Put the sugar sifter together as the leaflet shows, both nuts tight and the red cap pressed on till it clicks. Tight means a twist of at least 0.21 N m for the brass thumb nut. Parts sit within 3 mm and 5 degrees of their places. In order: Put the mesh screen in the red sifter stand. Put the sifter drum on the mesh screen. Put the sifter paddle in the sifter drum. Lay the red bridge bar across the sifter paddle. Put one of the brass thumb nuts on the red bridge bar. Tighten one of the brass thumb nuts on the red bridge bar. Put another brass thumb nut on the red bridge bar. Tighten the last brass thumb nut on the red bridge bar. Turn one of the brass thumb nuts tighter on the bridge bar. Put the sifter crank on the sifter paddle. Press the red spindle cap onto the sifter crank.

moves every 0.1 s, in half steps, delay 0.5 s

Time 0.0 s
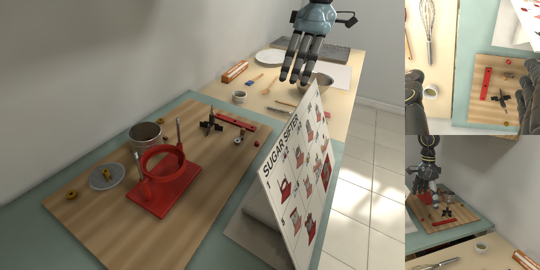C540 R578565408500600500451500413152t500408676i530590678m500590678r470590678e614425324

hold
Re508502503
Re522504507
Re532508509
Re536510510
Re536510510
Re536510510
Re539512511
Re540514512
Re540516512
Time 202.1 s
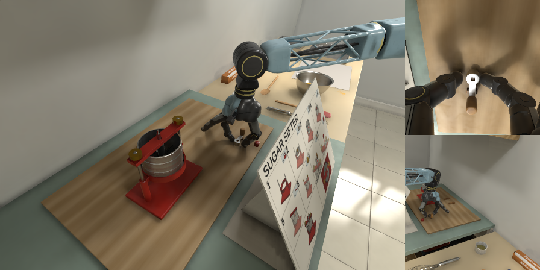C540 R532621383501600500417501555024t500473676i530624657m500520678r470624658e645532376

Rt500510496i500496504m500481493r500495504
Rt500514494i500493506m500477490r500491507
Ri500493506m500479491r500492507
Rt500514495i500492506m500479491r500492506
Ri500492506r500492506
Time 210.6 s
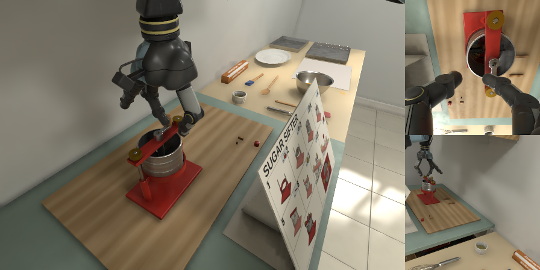C540 R489569335502600505425498566032t500471676i530625657m500527678r470624657e595497375

R564542553499564501500e584510497
R558544561499564501500e580512496
R553546565500566503500e573512494
R552544566500566503500e567510491
R552542566501564501500e564512491
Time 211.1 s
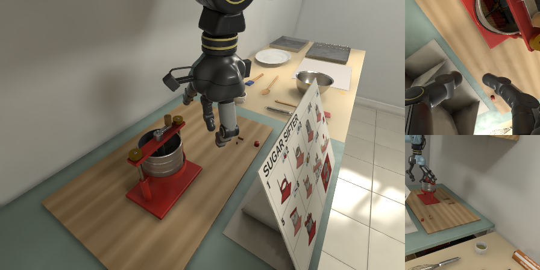C540 R510576338502600502470499595032t500471676i530625657m500527678r470624657e615496376

R555544567501560501500e563516489
R561550571501540501500e567524488
R568554576501516501500e570528485
R573556575e569532484
R571554570e563532483
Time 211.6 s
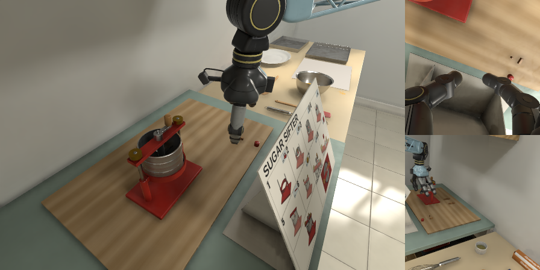C540 R524588355501600500530500595032t500471676i530625657m500527678r470624657e635499374

R558546555e552526486
R543536542e529520490
R521520524
hold
hold
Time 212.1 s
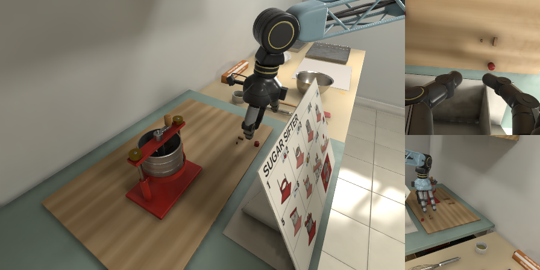C540 R542601374500600500552501585032t500471676i530625657m500527678r470624657e653506371

hold
hold
R499520499
R500540497e494520505
R499550499e495532507
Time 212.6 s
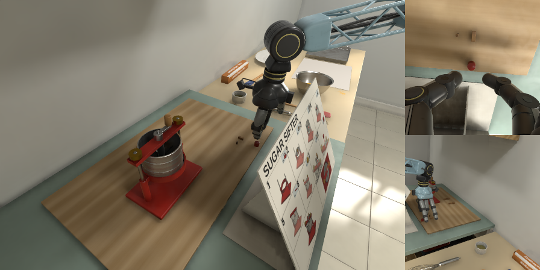C540 R549608381499600500552500586032t500471676i530625657m500527678r470624657e661510368

R499548499e493532507
R500540500501500499500e490524507
R500530500
R500514500
hold
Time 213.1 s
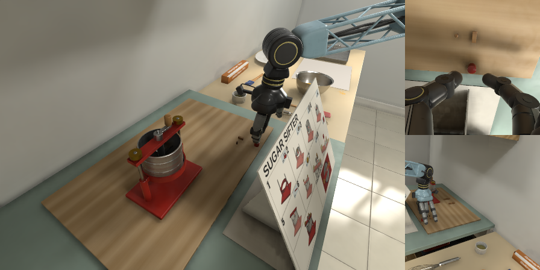C540 R549615381500600500552500586032t500471676i530625657m500527678r470624657e660514369

hold
Rt500503500m500496500
Rt500505500m500495500
Rm500495500
Rt500505500m500495500
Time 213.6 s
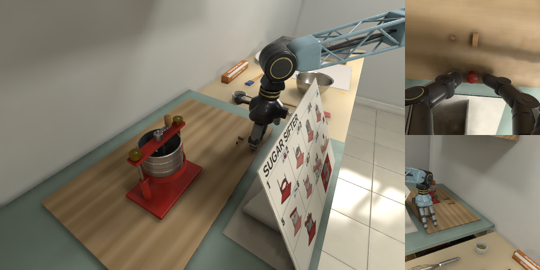C540 R549621381500600500552500586032t500472676i530625657m500527678r470624657e659517370

Rt500505500m500495500
Rt500505500m500495500
Rt500505500m500495500
Rt500505500m500495500
Rt500502499i500499501m500495498
Rt500507497i500494505m500488495r500497502
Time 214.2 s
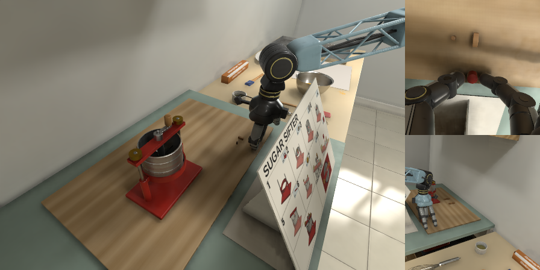C540 R549621381500600500552500586020t500476676i530625657m500520678r470624657e659517370

Rt500513495i500493506m500480491r500493506
Rt500514494i500492506m500479490r500493506
Rt500515495i500492506r500492506
Ri500492506r500492506
Rt500514495i500492505r500492506
Ri500492505r500492505
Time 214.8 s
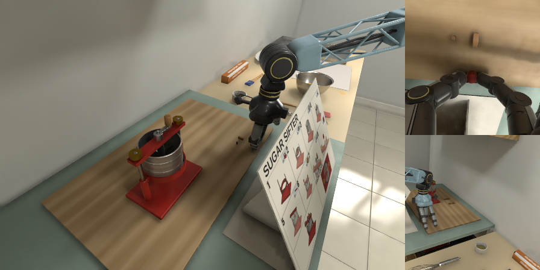C540 R549621381500600500552500586014t500479676i530623658m500516678r470623658e659517370

Ri500492505r500492505
R500490500i500492505
R500468500i500492505r500494503
R484444501i500492504e492470500
R459426502r500495502e471468507
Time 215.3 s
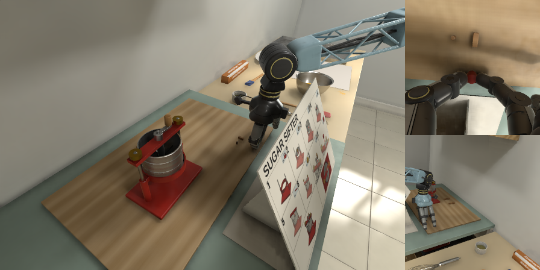C540 R549621381500600500552500586012t500480675i530611667m500515678r470612667e659517370

R432422502r500495502e444466516
R411426502i500498501r500495502e422466521
R398436500500488500500e408476524
R391444499500468500500e400486523
R388450498500450500500e397490520
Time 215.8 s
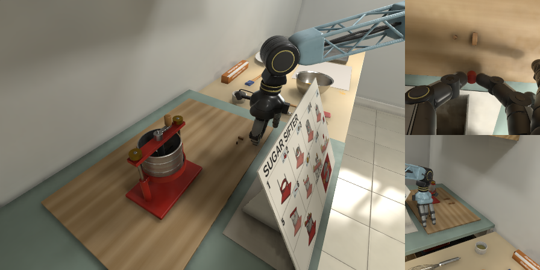C540 R547613381500600501552499586012t500480675i530598675m500515678r470601674e657512370

R386454496500442500500e396492516
R384458491500440500500e393500513
R386460487500440500500e393498507
R386462481501440501500e392500503
R387464476501440501500e393500497
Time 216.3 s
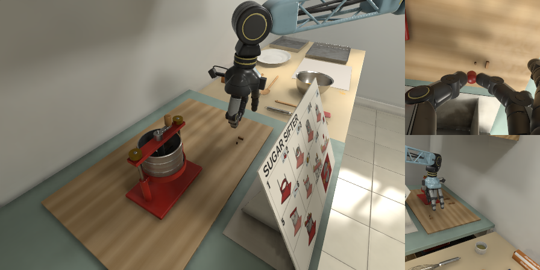C540 R525597382500600501543499590012t500480675i530595676m500515678r470596676e639506375

R388464466501440501500e394502493
R392464455501440501500e397496488
R403462440501440501500e405492484
R415460426501440501500e416492482
R436460415501442501500e436490483
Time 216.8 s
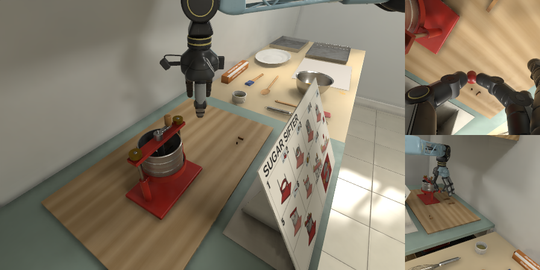C540 R492584378500600500484500599012t500480675i530595676m500515678r470595676e604506378

R464462403501444501500e457484485
R499468406501454501500e485484492
R531480421501470501500e517484501
R552492445500486500500e536490508
R560502468e549500512
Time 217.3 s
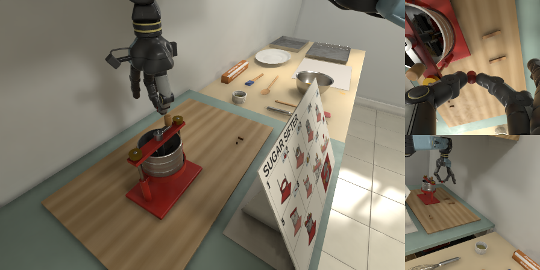C540 R468575366500600500438500579012t500480675i530595676m500515678r470595676e584505375

R546506485497500500500
R523504496
hold
hold
hold
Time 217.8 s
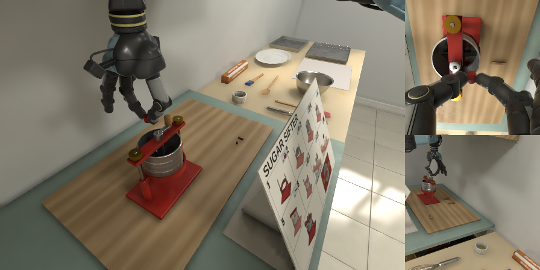C540 R469569344499600502415498552012t500480675i530595676m500515678r470595676e582500373

R498502491
R492506485499500499500
R494510487
R499514496
R500516500
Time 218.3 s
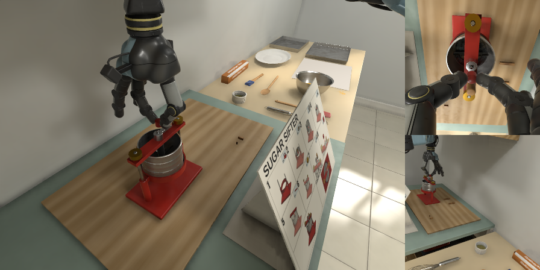C540 R475570342499600501414498552012t500480675i530595676m500515678r470595676e587501375

R500516500
R500512500
hold
hold
hold
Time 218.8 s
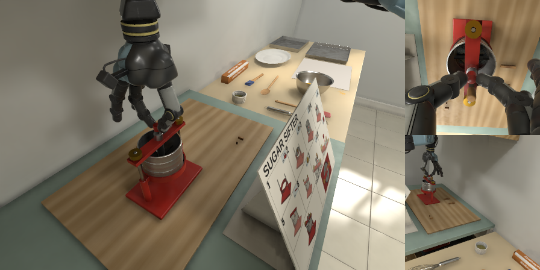C540 R474572340499600500415499552012t500480675i530595676m500515678r470595676e585502374

R500506500e499508501
R500510500e500512503
R500514500
R500518500
hold
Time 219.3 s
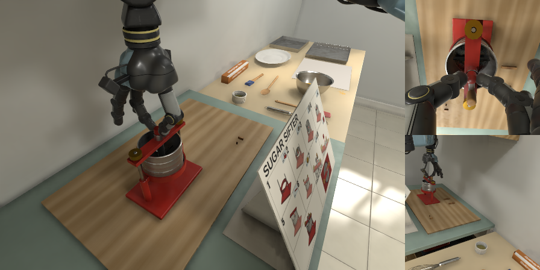C540 R474574340499600500415499552012t500480675i530595676m500515677r470595676e585502374

hold
R501510501
R501506501
R499500501
R499496501
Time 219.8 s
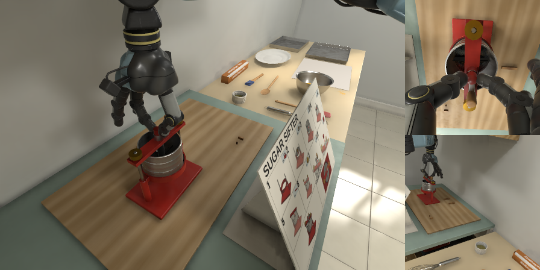C540 R474574340499600500415499552011t500481675i530595676m500515677r470595676e585503375

R500494500
R501492501
R500492500
R500496500
Rm500480492
hold
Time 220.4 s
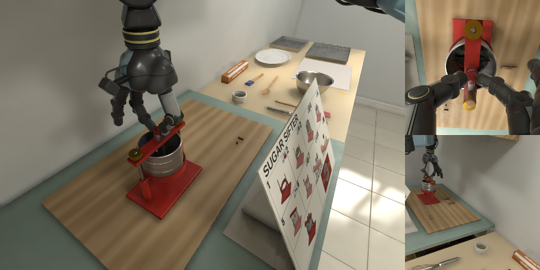C540 R474574340499600500415499552012t500480675i530595676m500515677r470595676e585502374

hold
R500502500
R500504500e499508501
R500506500e499510501
R500506500
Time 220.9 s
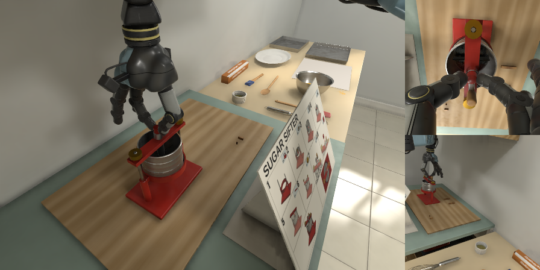C540 R474573340499600500415499552012t500480675i530595676m500516677r470595676e585502374

hold
hold
hold
Rt500507497m500489496
Rt500499500m500499500
R500502500m500501500
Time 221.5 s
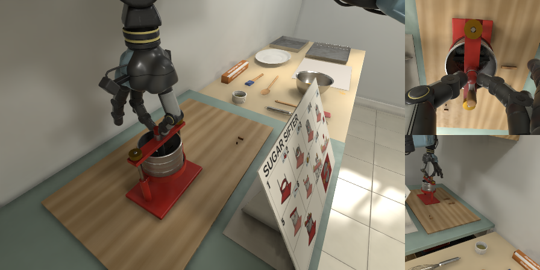C540 R474574340499600500415499552012t500480675i530595676m500516677r470595676e585503375

hold
Rt500499500m500501500
Rm500501500
Rt500495500i500502499m500505500r500502499
Rt500490500i500515492m500510500r500514492
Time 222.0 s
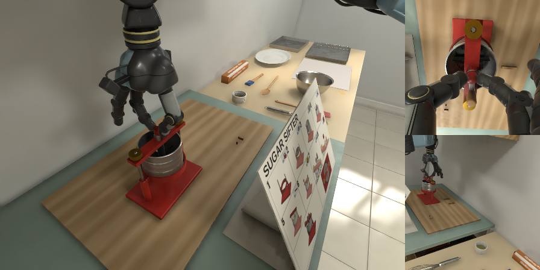C540 R474574340499600500415499552014t500479675i530595676m500516678r470595676e585503375

Rt500492500i500517491r500517491
Rt500496500i500516490r500516490
Ri500514490m500502500r500514490
Ri500512490r500512491
Ri500510492
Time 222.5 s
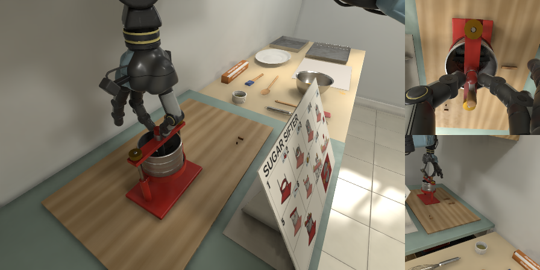C540 R474574340499600500415499552018t500477676i530595676m500519678r470596676e585503375

Rr500505496
Rr500502498
hold
Rr500501499
R500486500t500496500m500504500
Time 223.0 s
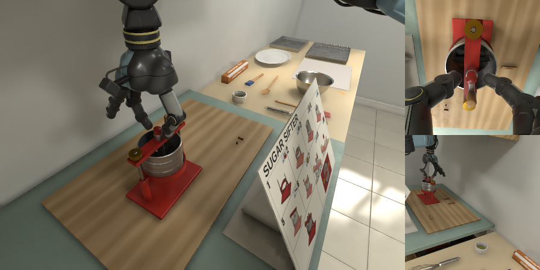C540 R474574340499600500415499552034t500470676i530619662m500528678r470619661e585503375

R500462500t500493500m500508500e502480496
R504454504t500490500m500510500e504478496
R511470515t500488500m500511500e513486499
R522498537t500488500m500511500e531502507
R541524563t500487500m500512500e553518514
R558540582t500490500m500510500e573528518
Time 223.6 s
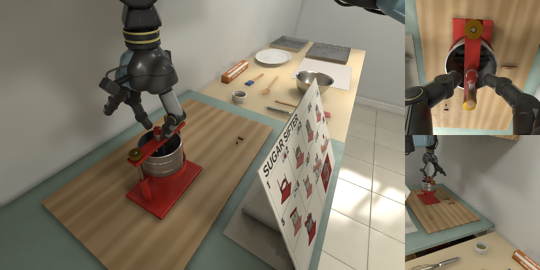C540 R474572340499600500415499552037t500469676i530625657m500529678r470624657e585501374

R572544591t500493500e585530517
R585534591e596524513
R598518584501500499500e603512507
R604496573e605502500
R603476563e604490493
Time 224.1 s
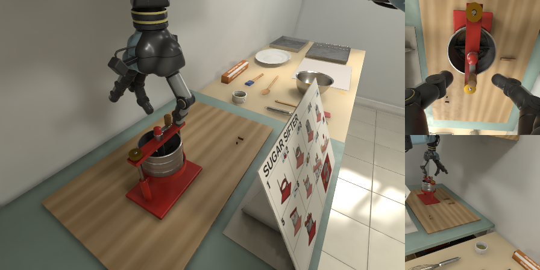C540 R478569347499600500415499552067t500454676i530625657m500544678r470624657e591501375

R588468553e587484489
R563468543e560484489
R535478527e532490493
R514488512
hold
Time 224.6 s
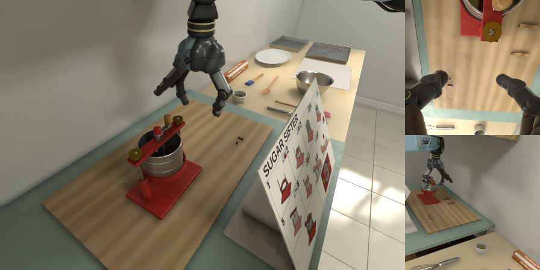C540 R504575371499600500414499552079t500448676i530625657m500550678r470624657e623506377

hold
hold
hold
hold
hold
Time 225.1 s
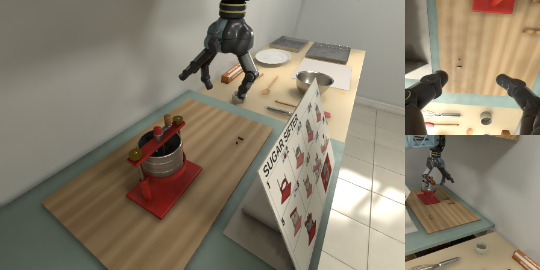C540 R516569379499600501414499552079t500448676i530625657m500550678r470624657e632503376

hold
hold
hold
hold
hold
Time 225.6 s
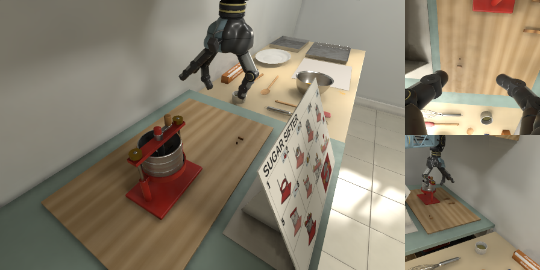C540 R516569379500600501414500552079t500448676i530625657m500550678r470624657e632503376

hold
hold
hold
hold
hold
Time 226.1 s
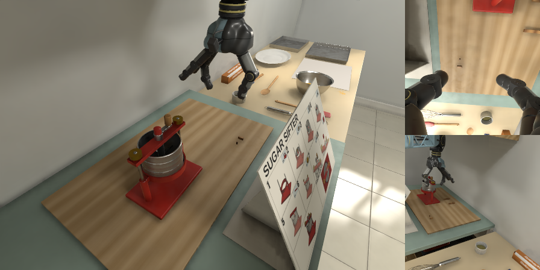C540 R516569379500600501414500552079t500448676i530625657m500550678r470624657e632503376

done
